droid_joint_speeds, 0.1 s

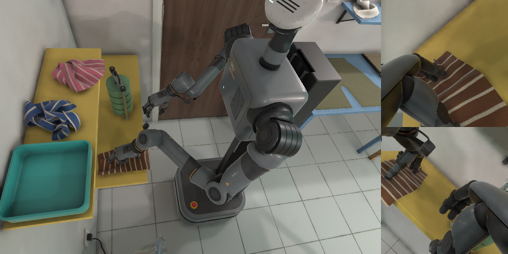R joints -29 49 -33 134 -16 -42 50, 381 -190 104, 21 4 -98, 96 21 21, 48, tips 17 15 124, 26 79 125, 6 79 124, -13 40 67. L joints 19 14 -56 85 -12 -65 68, 532 -5 15, 3 0 -100, -100 -2 -3, 96, tips 17 13 122, 29 -103 124, 6 -107 125, -13 -40 66. Torso joints 717. Base. Camera 456 503 1026, -21 -53 -82, -97 18 14

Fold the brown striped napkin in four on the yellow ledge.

[-0.06, -0.07, 0.02, -0.05, -0.05, 0.17, 0.05, 0.51, 0.000, 0.000, 0.000, 0.000, 0.000, 0.000, 0.000, 0.000, 0.000, 0.000, 0.000, 0.000, -0.09, 0.12, 0.04, 0.22, -0.02, 0.10, 0.00, 0.00, 0.000, 0.000, 0.000, 0.000, 0.000, 0.000, 0.000, 0.000, 0.000, 0.000, 0.000, 0.000, 0.001, 0.000, 0.000, 0.00]
